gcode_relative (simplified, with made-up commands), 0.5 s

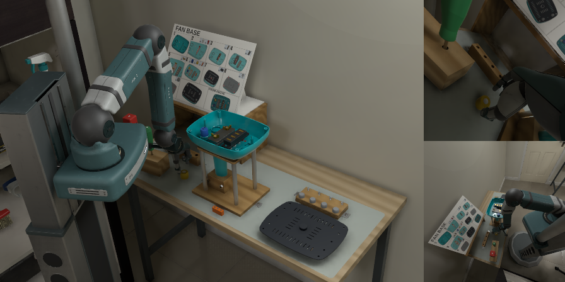R 159 436 55, 0 0 -100, 26 97 0, 32, tips 15 14 125, 15 79 125, 6 44 74. Base. Camera 659 -1098 1194, -20 82 -54, 98 19 -7

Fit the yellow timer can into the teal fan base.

G91 G1 X1.0 Y-1.2 Z-26.3 A0.0 B0.0 C0.0 S18.1
M100 (thumb) 0.0 9.2 0.0
M100 (index) 0.0 -9.1 0.0
